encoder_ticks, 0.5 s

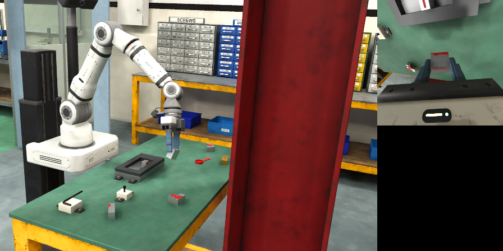R joints 4 23 105 -28 42 20, 608 -111 104, 20 -33 -92, 11 94 -31, 39. Torso joints 389. Base. Camera 1186 -1330 573, -38 89 -27, 91 40 5
2096,2314,3245,1728,2521,2271,39,389,0,0,2048

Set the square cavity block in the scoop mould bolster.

2045,2447,3053,1644,2862,1978,29,389,0,0,2048
